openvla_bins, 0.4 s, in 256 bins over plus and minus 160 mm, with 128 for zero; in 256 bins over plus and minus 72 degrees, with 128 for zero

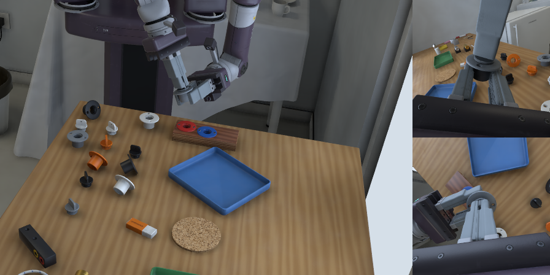R -60 -129 1390, 32 89 34, -69 46 -56, 3. L -46 -94 1407, -53 45 -72, -80 4 60, 27. Camera 826, 11 -83 -55

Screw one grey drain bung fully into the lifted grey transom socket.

128 128 128 129 129 129 71 128 128 128 128 128 128 44
